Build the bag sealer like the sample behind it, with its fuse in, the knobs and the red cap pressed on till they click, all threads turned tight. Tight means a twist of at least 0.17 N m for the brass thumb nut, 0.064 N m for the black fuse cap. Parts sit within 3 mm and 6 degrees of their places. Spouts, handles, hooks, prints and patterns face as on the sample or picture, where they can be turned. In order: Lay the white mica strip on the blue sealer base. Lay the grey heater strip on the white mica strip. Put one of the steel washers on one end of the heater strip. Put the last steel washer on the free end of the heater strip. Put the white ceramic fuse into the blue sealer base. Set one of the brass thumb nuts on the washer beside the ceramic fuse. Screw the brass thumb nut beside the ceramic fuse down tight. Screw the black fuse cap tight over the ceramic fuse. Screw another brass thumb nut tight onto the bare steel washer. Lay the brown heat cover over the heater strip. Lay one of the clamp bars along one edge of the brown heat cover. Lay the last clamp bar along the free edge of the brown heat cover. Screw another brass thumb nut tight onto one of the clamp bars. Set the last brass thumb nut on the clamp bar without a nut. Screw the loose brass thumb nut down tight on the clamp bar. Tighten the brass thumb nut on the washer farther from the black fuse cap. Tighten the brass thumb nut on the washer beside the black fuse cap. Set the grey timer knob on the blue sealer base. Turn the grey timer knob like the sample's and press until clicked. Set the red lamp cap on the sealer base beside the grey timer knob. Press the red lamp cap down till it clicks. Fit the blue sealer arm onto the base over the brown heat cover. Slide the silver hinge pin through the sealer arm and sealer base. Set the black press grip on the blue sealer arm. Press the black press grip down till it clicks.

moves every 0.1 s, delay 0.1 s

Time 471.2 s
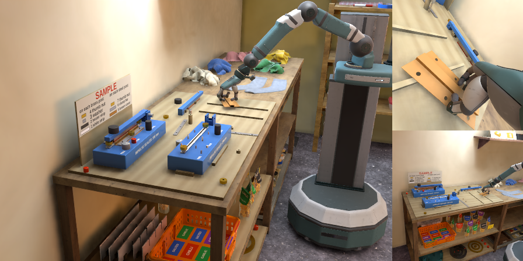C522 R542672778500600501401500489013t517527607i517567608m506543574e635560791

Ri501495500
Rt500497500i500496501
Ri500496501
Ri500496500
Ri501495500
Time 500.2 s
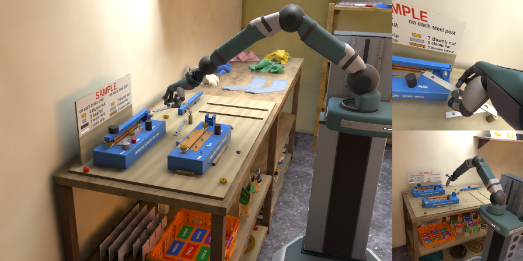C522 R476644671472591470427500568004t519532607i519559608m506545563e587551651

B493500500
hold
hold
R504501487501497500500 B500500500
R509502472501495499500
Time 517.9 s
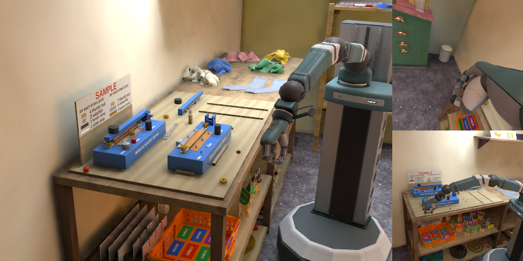C522 R558647548516595473414500449000t517539606i520551607m507544568e627579647

B500500420
B500500418
B500500417
B500500417
B500500419
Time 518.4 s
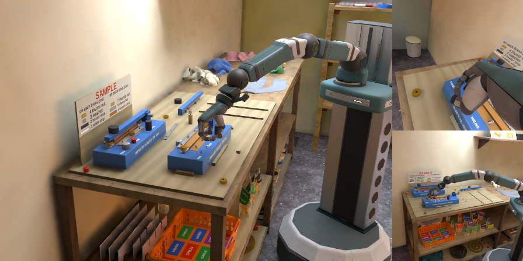C522 R510647593507595470403500477000t517539606i520551607m507544568e606579667

B500500421
B500500425
B500500429
B500500435
B500500442
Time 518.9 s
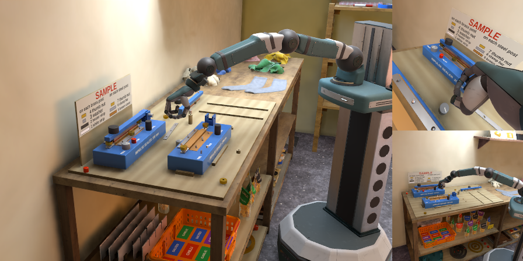C522 R480647646498595469400500505000t517539606i520551607m507544568e592579691

B500500450
R500500500 B500500458
R500500499 B500500467
B500500477
B500500487
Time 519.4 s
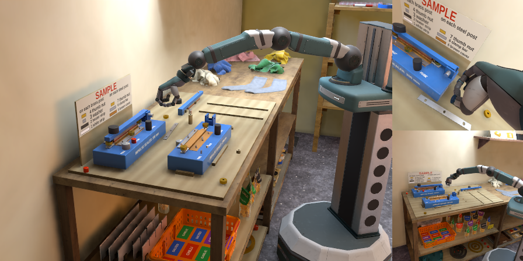C522 R470647679493595469402500521000t517539606i520551607m507544568e588579708

R501499499
hold
hold
hold
R504510496
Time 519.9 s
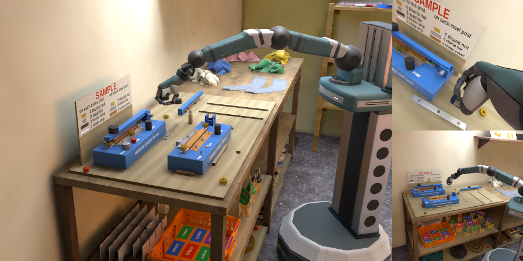C522 R469646682493595469402500522000t517539606i520551607m507544568e587578710

R508521491499500500500t500499500i499502500m500500501
R510532487t500494501i498508501m500500503
R510537488499499500500t500489502i498514501m499500505
R507536492t500490500i498513500m500500502
R504527496m500500502
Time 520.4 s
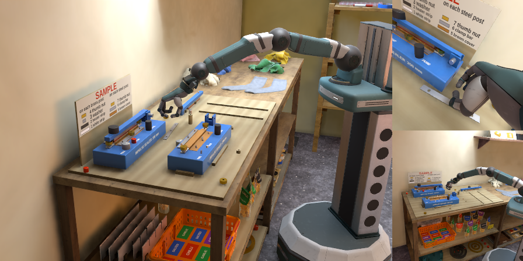C522 R474660677493595468402500521006t517532607i518562608m506544572e587580708

R501515498m500500502
hold
R500500500i500499500
hold
R500501501
R500508501
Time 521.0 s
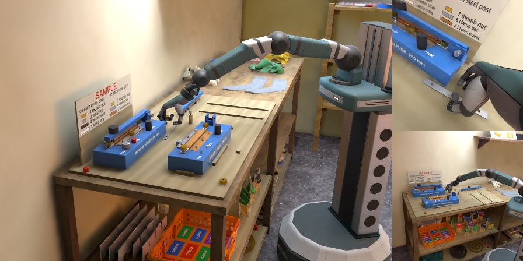C522 R474666676493594468402500521012t517528606i517566608m506544574e586583707

R501515501499501501500
R501517501
R500513500500500500500
R500510500
R500508500
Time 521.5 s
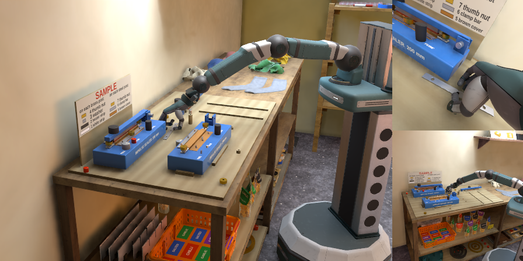C522 R474673676493594467402500522012t517528606i517566608m506544574e586587707

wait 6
R500500501
hold
hold
hold
hold
R500501500
hold
hold
Rt500500501
hold
Rt500501501
hold
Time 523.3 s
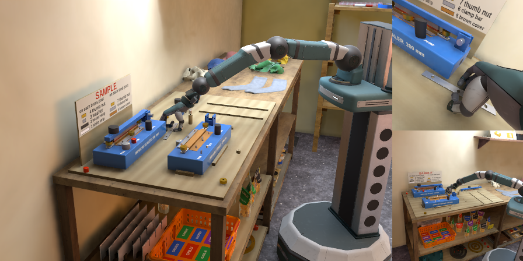C522 R474674677493594467402500522011t517528607i517566608m506544574e585588707

hold
Rt500505500i500495500
hold
Ri500495500
Ri501495500
Ri501495500
Rt500498500i500497500
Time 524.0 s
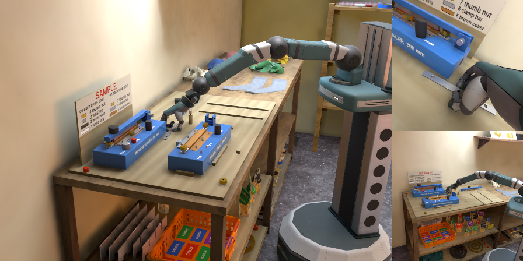C522 R474674677493594467402500522004t518532607i518560608m506544574e586588707

Rt500501498i500497498m500500499
Rt500502498m500500497
Rt500505498i500497498
Ri501496498m500500497
Rt500505498i501495498m500500497
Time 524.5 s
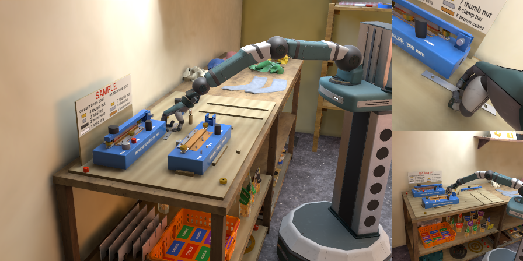C522 R474674677493594467402500521004t518532606i518559608m506544571e585588707

Ri501494498m500500497
Rt500505498i501493497m500500497
R500499500
R501496500t500507497i501492496m500500498
R503492500m500501498
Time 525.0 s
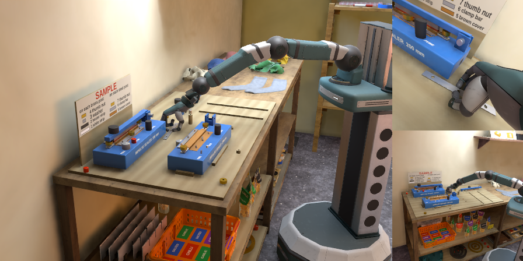C522 R474674677493594467402500522004t518532607i518559608m506544567e586588707

R505488499t500505497i501493497m500500497
R506486498i501494498m500500497
R506485497500499500500i501494497m500501498
R506488498t500506497i501493496
Rt501507496i502492495
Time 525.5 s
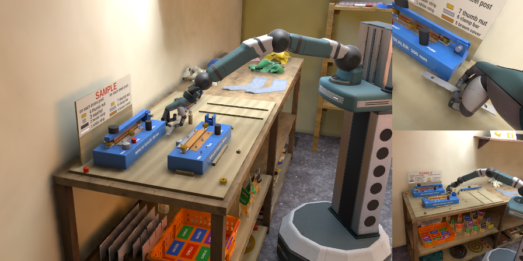C522 R477668676493594467402500521004t518532607i518559609m506545563e587581707

Rt501508496i502491495
Rt501509495
Rt501510495i502490494m500500499
R500499500
hold
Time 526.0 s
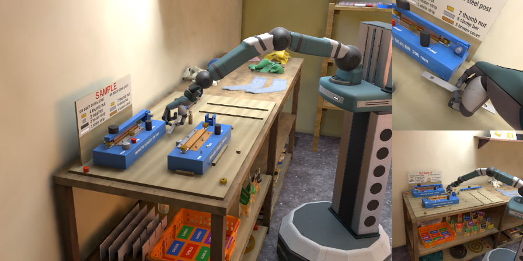C522 R478667676493594467402500521004t518533607i519559609m506545563e588579707

R500499499
hold
hold
hold
R501496501
R502491501
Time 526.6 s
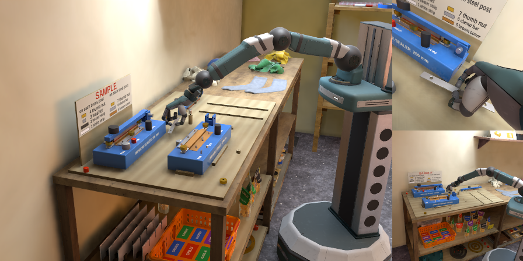C522 R478667675493594467402500521004t518533607i520559609m506545562e588579707

R503485501
R505480501
R508470502
R510461504
R513458511500501500500
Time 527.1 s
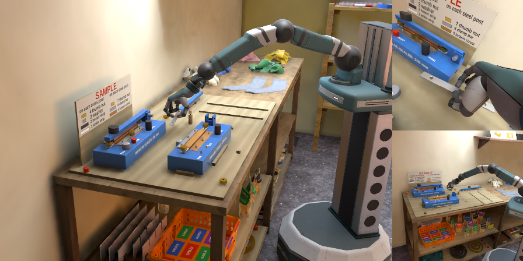C522 R480656676493594467402500521004t518533607i520559609m506545562e590571707

R516462518500502500500
R518473528500504500500
R518484537500505499500
R518492542500506499500
R517497543500506499500
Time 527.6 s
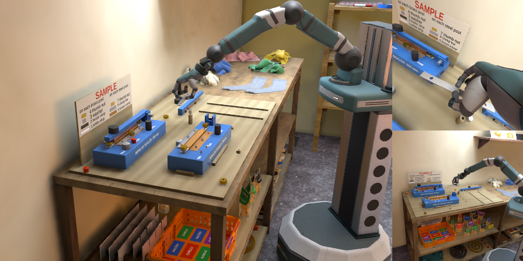C522 R489641690491594468404500527004t518533607i520559609m506545562e599553713

R517499543500506500500
R517499544500507500500
R518499545500507499500
R518498545500507499500
R517498545500507500500
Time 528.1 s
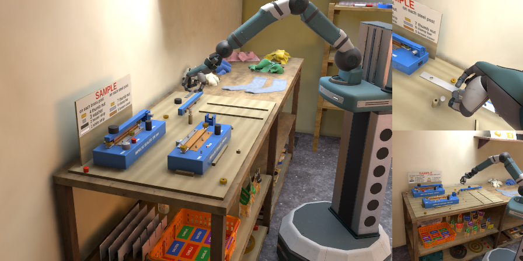C522 R498640712487594469408500539004t518533607i520559609m506545562e606544721

R517499544500507500500
R517499544500507500500
R517499545500508499500
R518498545500508499500
R518499545500508500500
